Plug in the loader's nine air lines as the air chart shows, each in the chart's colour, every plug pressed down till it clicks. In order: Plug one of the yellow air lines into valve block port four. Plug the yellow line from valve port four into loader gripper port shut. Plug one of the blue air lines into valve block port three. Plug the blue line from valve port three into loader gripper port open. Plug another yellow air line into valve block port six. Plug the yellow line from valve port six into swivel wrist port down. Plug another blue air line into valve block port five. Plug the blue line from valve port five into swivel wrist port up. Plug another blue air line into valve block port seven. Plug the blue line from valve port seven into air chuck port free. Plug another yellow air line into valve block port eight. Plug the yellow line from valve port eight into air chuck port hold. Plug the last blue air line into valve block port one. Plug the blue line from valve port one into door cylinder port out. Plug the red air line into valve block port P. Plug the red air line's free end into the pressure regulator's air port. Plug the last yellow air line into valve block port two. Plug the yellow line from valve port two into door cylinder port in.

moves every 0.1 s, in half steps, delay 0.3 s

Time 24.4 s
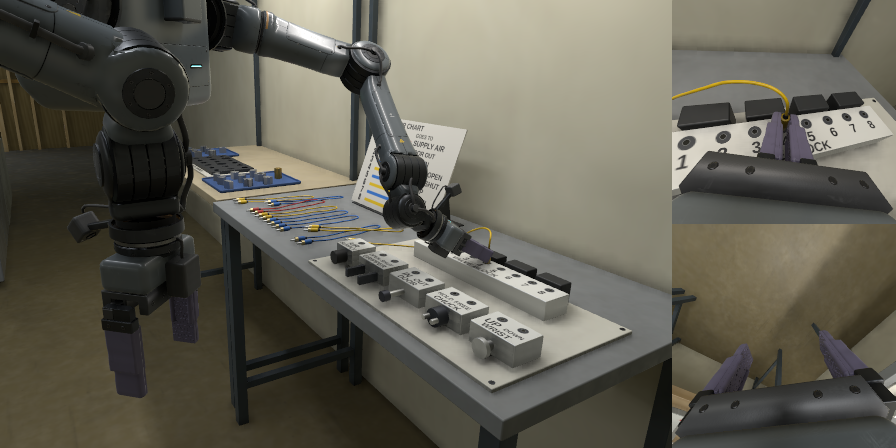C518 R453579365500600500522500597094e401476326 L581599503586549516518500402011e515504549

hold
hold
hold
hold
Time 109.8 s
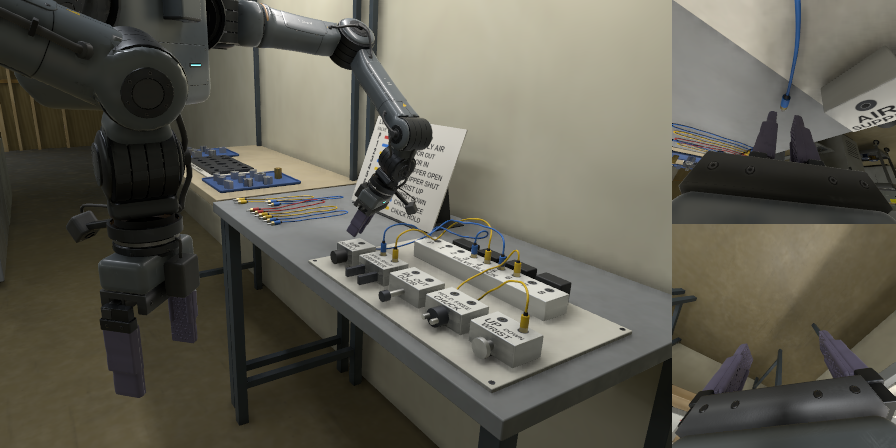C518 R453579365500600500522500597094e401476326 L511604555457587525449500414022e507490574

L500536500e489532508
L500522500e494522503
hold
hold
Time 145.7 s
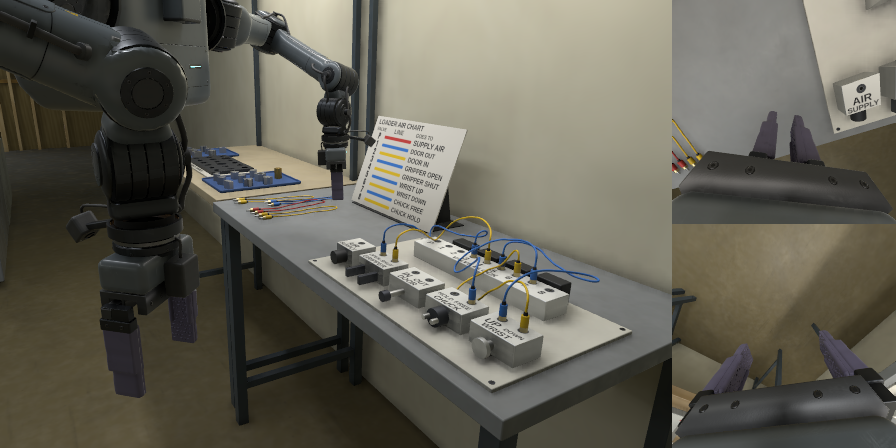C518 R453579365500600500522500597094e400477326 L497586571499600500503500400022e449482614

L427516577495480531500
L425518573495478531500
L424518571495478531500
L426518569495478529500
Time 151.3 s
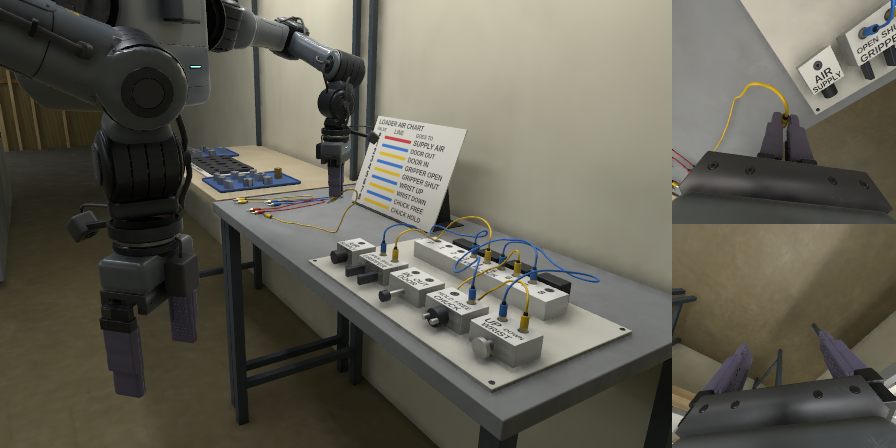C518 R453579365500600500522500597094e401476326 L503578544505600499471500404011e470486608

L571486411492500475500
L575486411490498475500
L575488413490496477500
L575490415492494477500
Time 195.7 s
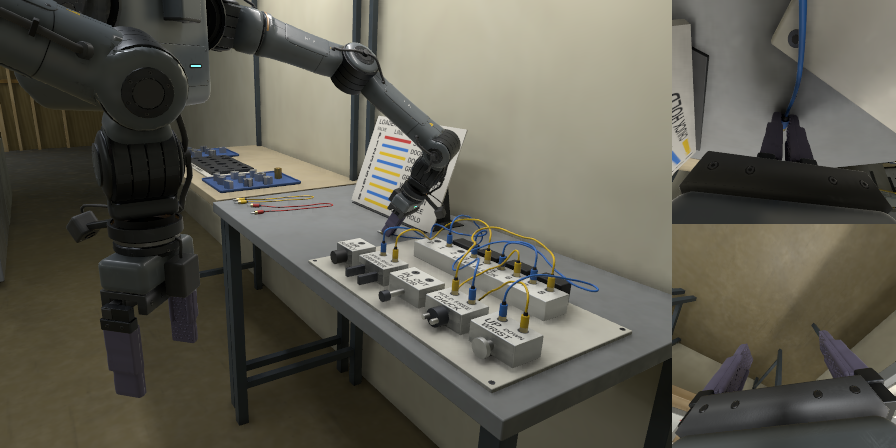C518 R453579365500600500522500597094e401476326 L535614582459586529442500418011e509505565

L517444495489504484500
L526420496484506478500
L527412490480506477500
L528418483480506475500
L530430483480508475500
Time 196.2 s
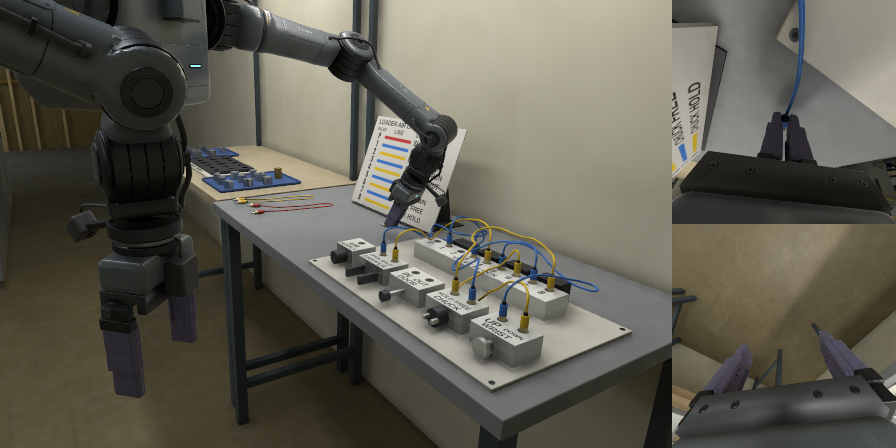C518 R453579365500600500522500597094e401476326 L538603582469592524440501420011e504493578

L529448477478508475500
L528462471475508474500
L527472469475508472500
L527480467473506472500
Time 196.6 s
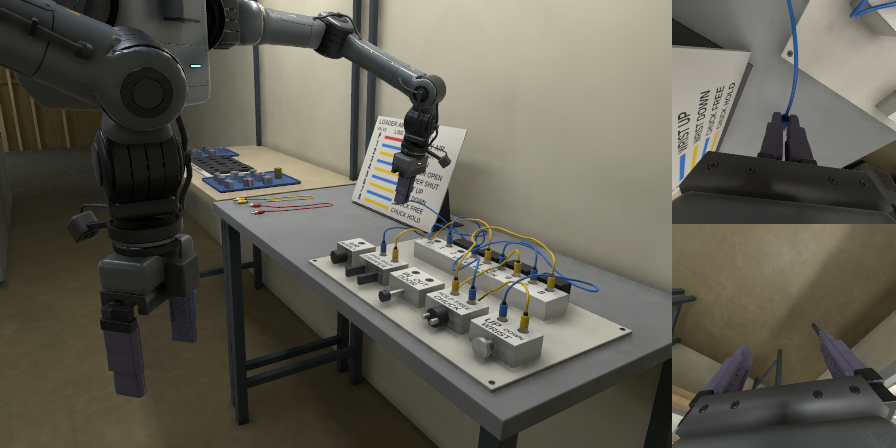C518 R453579365500600500522500597094e401476326 L545588577489599510436500424011e492483593

L529482465473506474500
L529482465473508474500
L527480457473508472500
L522480450473506474500
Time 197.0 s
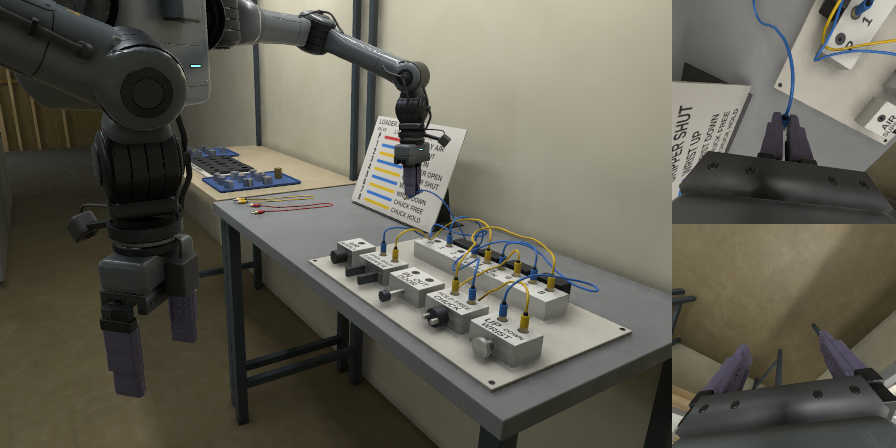C518 R453579365500600500522500597094e401476326 L551582570510599491432500427011e482483601

L515476433473504474500
L510472415471502474500
L502472400471498474500
L494474391474496476500
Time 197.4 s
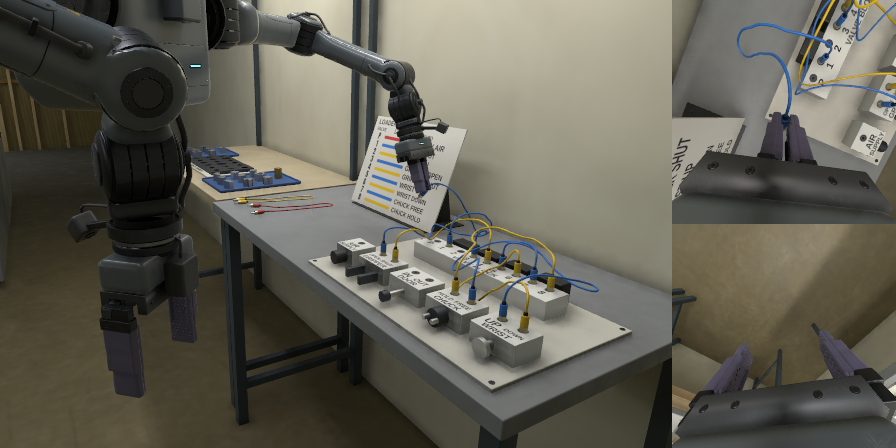C518 R453579365500600500522500597094e401476326 L556578559528591471428500431011e474484606

L488482390478494479500
L484490391483490483500e517504493
L480496390486486486500
L478500392488484486500
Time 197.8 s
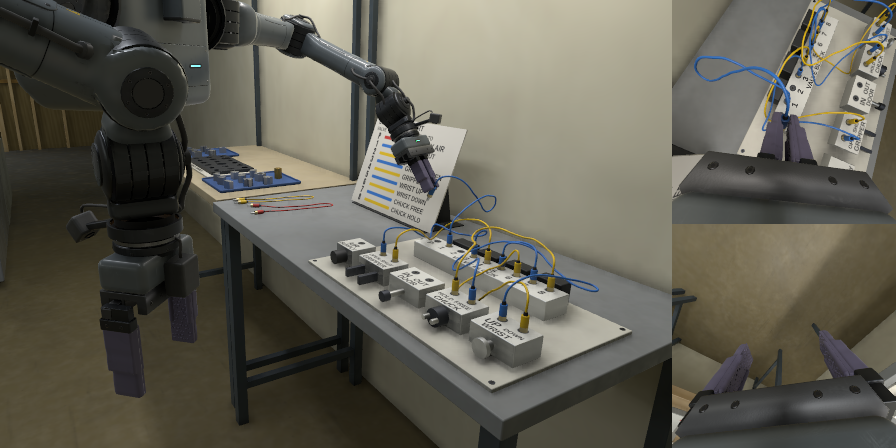C518 R453579365500600500522500597094e401475326 L556572536545578456430500429011e470485608

L475506395490482487500
L477508396490480486500
L481508396489476484500e570538444
L481512398489474484500e577546429
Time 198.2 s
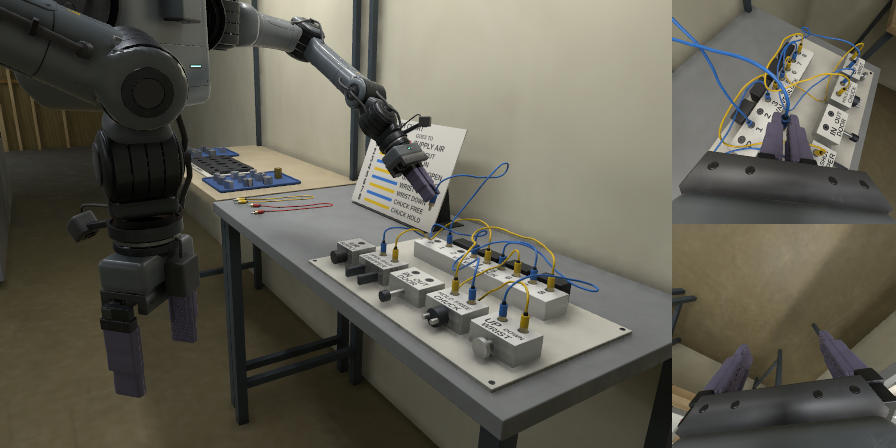C518 R453579365500600500522500597094e401476326 L551572512558569456439500421011e479488603

L482520404491476485500
L484536417493478485500
L490554439494480487500
L496568460496486490500
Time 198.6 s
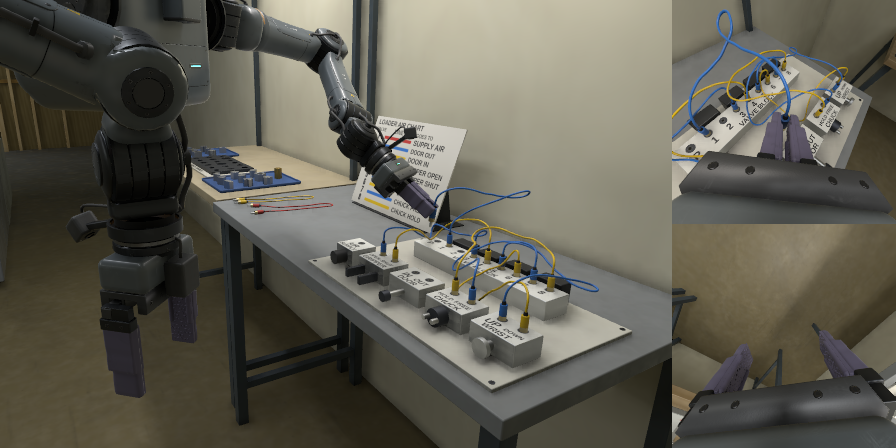C518 R453579365500600500522500597094e401476326 L547575490572558463455500411011e495498588

L500564474499490492500
L501552484499494494500
L501530492
hold
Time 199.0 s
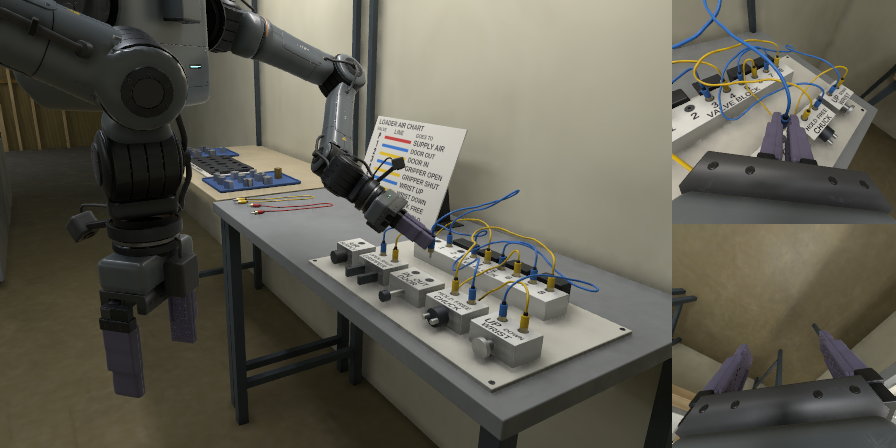C518 R453579365500600500522500597094e401476326 L546588480580551470465500406011e503514570

L500500502
hold
hold
hold
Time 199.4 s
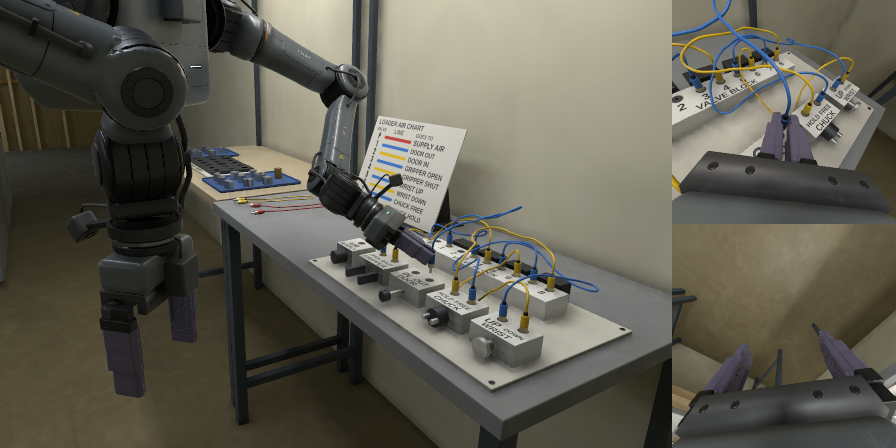C518 R453579365500600500522500597094e401476326 L546592479581550471466500406011e503516567

hold
hold
hold
hold
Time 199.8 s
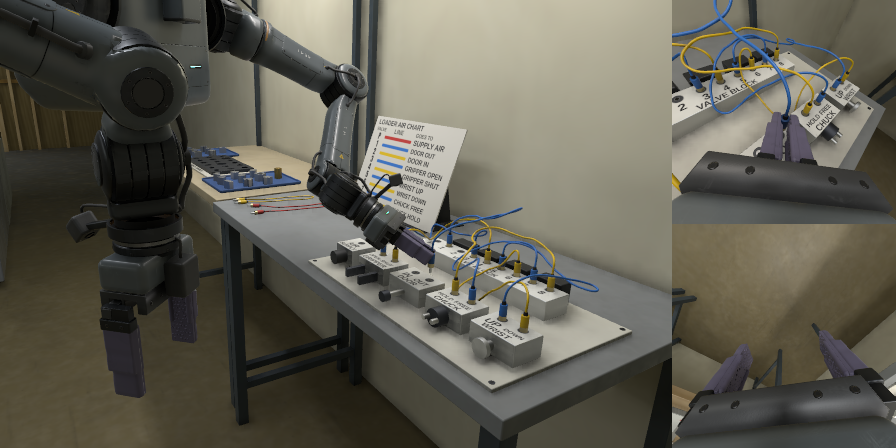C518 R453579365500600500522500597094e401476326 L546592479581550471466500406011e503516567

L500508500e505500491
L500516500
L502516498
L500516500e490518500
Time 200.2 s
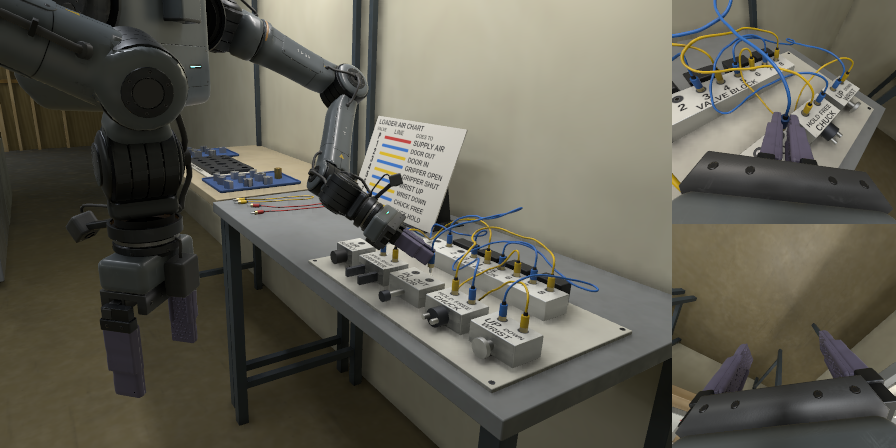C518 R453579365500600500522500597094e401476326 L546592479581550471466500406011e504516566

L500516500e486522502
L498516500e488520500
L498516502500498500500
L496520503
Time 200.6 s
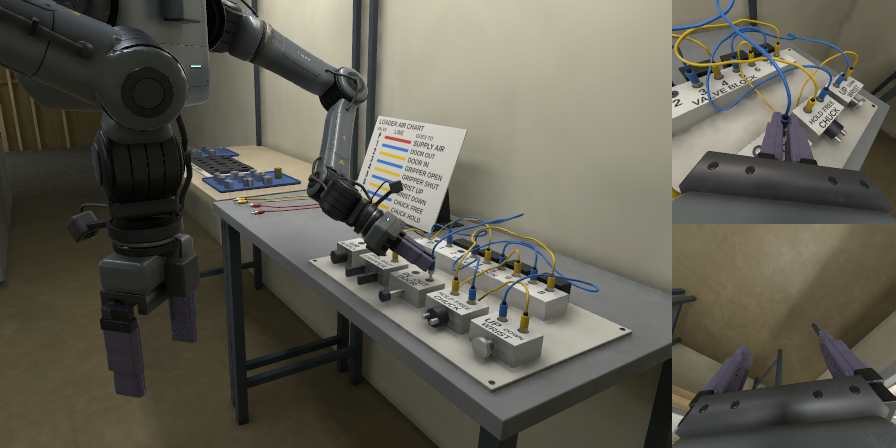C518 R453579365500600500522500597094e401476326 L546596479581551471466500406011e502519566

L496522503502500502500
L494526503
hold
hold
